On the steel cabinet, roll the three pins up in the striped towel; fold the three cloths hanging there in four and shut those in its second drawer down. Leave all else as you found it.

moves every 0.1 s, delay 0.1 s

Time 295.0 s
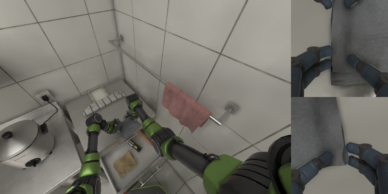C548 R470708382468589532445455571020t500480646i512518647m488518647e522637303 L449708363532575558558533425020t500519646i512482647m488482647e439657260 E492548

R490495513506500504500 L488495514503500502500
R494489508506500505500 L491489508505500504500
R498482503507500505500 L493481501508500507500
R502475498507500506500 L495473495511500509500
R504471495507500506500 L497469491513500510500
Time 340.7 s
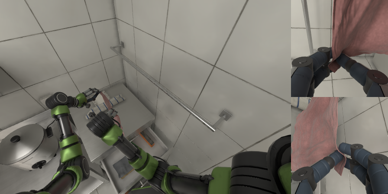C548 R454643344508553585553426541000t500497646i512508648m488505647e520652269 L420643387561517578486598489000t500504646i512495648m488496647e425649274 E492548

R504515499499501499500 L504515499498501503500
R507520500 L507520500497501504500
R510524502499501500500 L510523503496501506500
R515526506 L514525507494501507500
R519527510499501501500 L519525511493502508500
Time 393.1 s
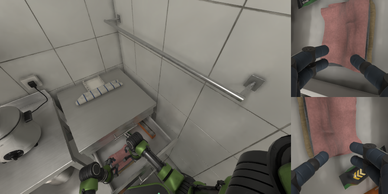C548 R473719315456586526447451569032t500475645i512524647m488524647e551661253 L450719297507579561554548431032t500525645i512476646m488476646e453650192 E492548

R510465500516500512500 L510465501515500511500
R509470501514500510500 L509470501514500510500
R507476500511500508500 L507477501511500508500
R504485501 L504485501
R502492501503500503500
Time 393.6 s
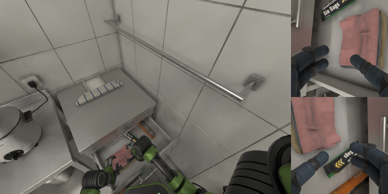C548 R476708316446574540454435560032t500475645i512524647m488524647e560661244 L453708298498569573547565440032t500525645i512476646m488476646e442645183 E492548

R501498500 L501497500
hold
hold
hold
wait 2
R500501501
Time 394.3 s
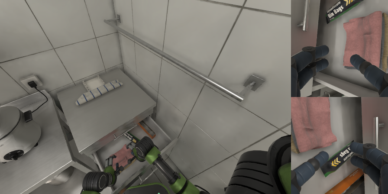C548 R476707316445573541455433559032t500475645i512524647m488524647e561660244 L453707298498567574546566441032t500525645i512476646m488476646e441645182 E492548

L500501500
hold
hold
hold
R505500496501500500500t500504500i500495500m500496500
R511500492503501500500t500505500m500495500
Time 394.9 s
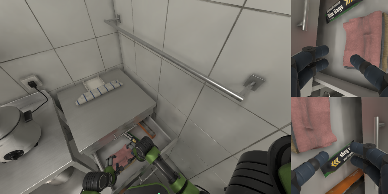C548 R476707316445573541455433559032t500475645i512524647m488524647e561660243 L453707298498567574546566441032t500525645i512476646m488476646e442645182 E492548

R521501484505502501500t500505500i500495500m500495500 L501499500
R529502477507503501500t500505500i500494500m500495500
R536502472508504502500t500505500i500495500m500495500
R540503470509504502500t500505500i500494500m500495500
R541504469509505502500t500505500i500494500m500495500
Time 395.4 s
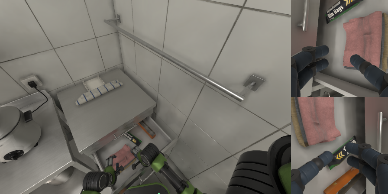C548 R486708309445569548458428555016t500483645i512516647m488517647e574657232 L453707298498567574546566441032t500525645i512476646m488476646e441645182 E492548

R541506468509505501500t500505500i500494500m500495500
R538509468508505501500t500505500i500494500m500495500
R536512469508504501500t500505500i500494500m500495500
R534514471507504501500t500505500i500494500m500495500
R532516472507504501500t500505500m500495500
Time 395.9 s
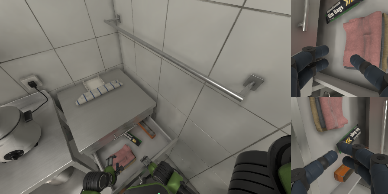C548 R501711297448561559462421549002t500490645i512507647m488510647e594647222 L453707299498567574546566441032t500525645i512476646m488476646e441645183 E492548

R527520476506504501500t500501500i500498500m500499500
R521524481505503502500t500505498i500495498m500496498
R514528487504502502500t500510495i500492496m500492496
R508531492504501502500t500515493i500488494m500488495
R504531496503500502500t500511494i500490495m500491496
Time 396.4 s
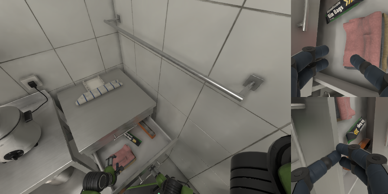C548 R510720289449555566466417544000t500496644i512503646m488504645e605642227 L453707298498567574546567441032t500525645i512476646m488476646e441645183 E492548

R501530499t500503498i500496498m500498499
R498525503501500501500t500499501i500499500m500501501
R495520505
R495514506
R496509505t500501499i500499499
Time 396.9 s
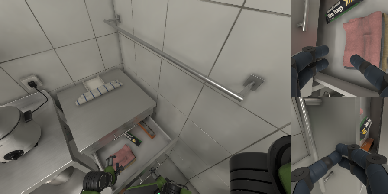C548 R510730290448553567468415542000t500495645i512503647m488505646e602645229 L453707298498567574546566441032t500525645i512476646m488476646e441645183 E492548

R497505503
Rt500502499i500498499m500499499
hold
hold
R499500502m500499500
R498500503
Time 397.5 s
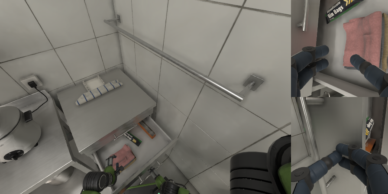C548 R509732291448553567468415542000t500495644i512503646m488505646e600645228 L453707298498567574546566441032t500525645i512476646m488476646e441645183 E492548

R496500506
R494500508
R491500511
R490500513
R488500515
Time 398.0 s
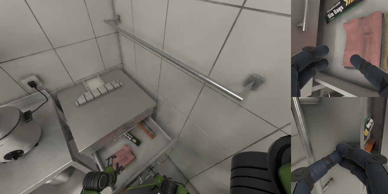C548 R507732294448553567468415542000t500495644i512503646m488504646e596647226 L453707298498567574546566441032t500525645i512476646m488476646e441645183 E492548

R485499518
R482499522
R480499525
R478499528t500501499
R477499530i500501500
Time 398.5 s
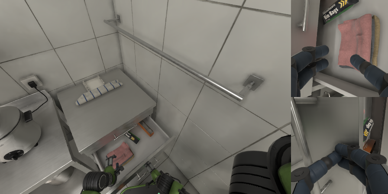C548 R502732301449553567468415542000t500495645i512502646m488503645e587651226 L453707299498567574546567441032t500525645i512476646m488476646e441645183 E492548

R477499530i500501500
R477499531
R477499531
R476499531
R476499531
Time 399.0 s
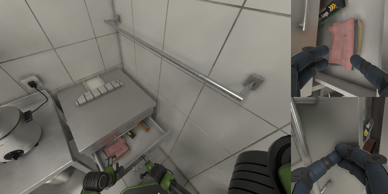C548 R493732312448553567468415542000t500494644i512502645m488503645e576656231 L453707299498567574546567441032t500525645i512476646m488476646e441645183 E492548

R477499531
R477499531
R477499531
R477499530
R476499530
